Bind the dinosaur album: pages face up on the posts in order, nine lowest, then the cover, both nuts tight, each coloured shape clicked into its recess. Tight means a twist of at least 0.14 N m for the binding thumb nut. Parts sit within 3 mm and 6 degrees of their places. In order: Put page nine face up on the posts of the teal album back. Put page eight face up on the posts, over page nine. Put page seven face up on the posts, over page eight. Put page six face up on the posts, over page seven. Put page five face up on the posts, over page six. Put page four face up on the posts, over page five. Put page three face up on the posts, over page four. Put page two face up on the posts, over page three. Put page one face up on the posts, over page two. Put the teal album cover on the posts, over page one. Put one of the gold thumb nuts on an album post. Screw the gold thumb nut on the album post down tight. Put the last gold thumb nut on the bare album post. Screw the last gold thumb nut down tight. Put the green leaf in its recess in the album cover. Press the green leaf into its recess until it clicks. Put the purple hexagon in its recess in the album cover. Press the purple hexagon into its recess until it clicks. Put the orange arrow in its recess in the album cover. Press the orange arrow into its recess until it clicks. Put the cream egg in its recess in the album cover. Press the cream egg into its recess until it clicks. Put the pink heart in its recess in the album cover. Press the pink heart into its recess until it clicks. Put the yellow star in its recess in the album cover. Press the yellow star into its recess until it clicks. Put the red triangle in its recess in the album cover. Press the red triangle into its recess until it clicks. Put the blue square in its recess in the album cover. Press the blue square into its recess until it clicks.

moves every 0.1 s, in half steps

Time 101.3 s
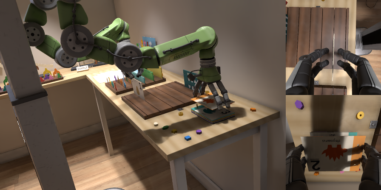C519 R553601491500600500460500592126t519420643i518580643m482580643r482419642e479539469 L477582563516594469408503460021t518518646i518481647m482481646r482519646e401544546

R499528498 L497550500
R497514500499500498500 L499528498
R496504498
hold
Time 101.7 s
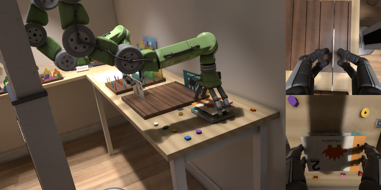C519 R553607491500600499461501592126t519420643i518580643m482580643r482419642e479541469 L477591563516594469408503460021t518518646i518481647m482481646r482519646e400546546

hold
R500498500
hold
Rt500513505i500482506m500484506r500518506
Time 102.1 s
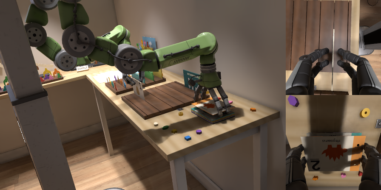C519 R553607491500600499461501592126t519420643i518580643m482580643r482419642e479541469 L477591563516594469408503460021t518518646i518481647m482481646r482519646e400546546

L500500500
hold
hold
hold
R494500499501500502500t500514505i500480507m500482506r500518506 L499498498500502500500t500496500i500505500m500505500r500496500
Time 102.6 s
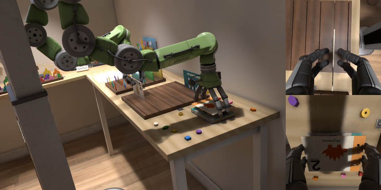C519 R553607491500600499461501592126t519421643i518581642m482581642r482420642e479541469 L477591563516594469408503460021t518518646i518481647m482481646r482519646e400546546

R493502498502498503500 L500498500500502503500
R496502498 Li500505500r500496500
R499502498 Lt500496500i500505500m500505500r500496500
R498502501 L497498500i500505500m500505500r500496500
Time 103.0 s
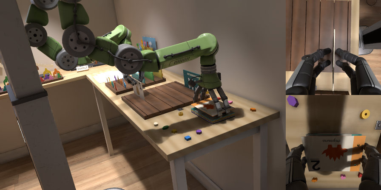C519 R552607491499600500460499592126t519421643i518581642m482580642r482420642e479541469 L477591563515594469408502461012t518514646i518486647m482486646r482515646e401546546

R497500502 Lt500496500i500505500r500496500
R496500501 Lt500496501i500505500m500505500r500496500
Li500505500m500505500r500496500
R498500497 Lt500496500i500505500m500505500r500496500
